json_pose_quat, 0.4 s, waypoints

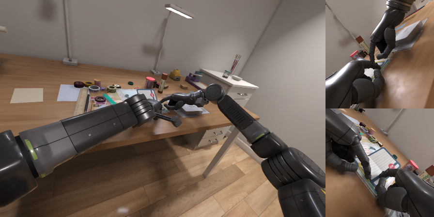R 751 -408 747, 22 12 -97, 85 46 25, 0, tips 33 78 94, 29 110 121, 6 40 64, -10 37 59, -22 38 55. L 715 -305 737, 28 -31 -91, -71 57 -42, 0, tips 33 -78 95, 29 -110 121, 5 -41 64, -10 -37 58, -22 -37 54. Camera 342 -52 1046, 70 -53 -48, -46 -85 27
{"right": {"position": [0.751, -0.408, 0.747], "rotation": [0.065, 0.506, 0.853, 0.110], "gripper": 0.000, "thumb": [0.033, 0.078, 0.094], "index": [0.029, 0.110, 0.121], "middle": [0.006, 0.040, 0.064], "ring": [-0.010, 0.037, 0.059], "little": [-0.022, 0.038, 0.055]}, "left": {"position": [0.715, -0.305, 0.737], "rotation": [0.063, -0.413, 0.885, -0.207], "gripper": 0.000, "thumb": [0.033, -0.078, 0.095], "index": [0.029, -0.110, 0.121], "middle": [0.005, -0.041, 0.064], "ring": [-0.010, -0.037, 0.058], "little": [-0.022, -0.037, 0.054]}}

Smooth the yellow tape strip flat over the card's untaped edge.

{"right": {"position": [0.751, -0.409, 0.744], "rotation": [0.062, 0.504, 0.855, 0.104], "thumb": [0.033, 0.078, 0.095], "index": [0.029, 0.107, 0.123]}, "left": {"position": [0.715, -0.294, 0.735], "rotation": [0.071, -0.408, 0.885, -0.212], "index": [0.028, -0.110, 0.121], "little": [-0.022, -0.038, 0.054]}}
